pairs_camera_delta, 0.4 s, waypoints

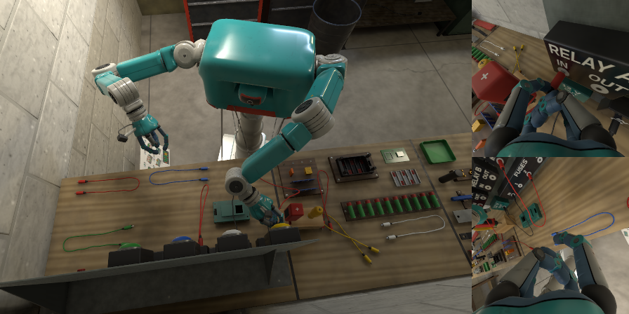R -262 -27 836, 35 78 52, -22 -47 86, 0, tips 0 22 80, 15 0 123, 0 -7 98, -15 0 123. L 138 225 802, 64 71 29, -32 59 -74, 0, tips 0 -22 80, 8 0 119, 0 8 98, -8 0 119. Base. Camera 1860, 1 -42 -91

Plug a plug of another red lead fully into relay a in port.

R: thumb thumb_x=+0 thumb_y=+1 thumb_z=+5 index index_x=+0 index_y=+0 index_z=+0 middle middle_x=+0 middle_y=-10 middle_z=-11 ring ring_x=+1 ring_y=+0 ring_z=+0 | L: position x=+2 y=+5 z=+0 rotation rx=+0.4 ry=-0.3 rz=+0.2 thumb thumb_x=+0 thumb_y=-2 thumb_z=+5 index index_x=-16 index_y=+0 index_z=-11 middle middle_x=+0 middle_y=+9 middle_z=-11 ring ring_x=+16 ring_y=+0 ring_z=-11 | base forward=+0 left=+0 turn_left=+0.0
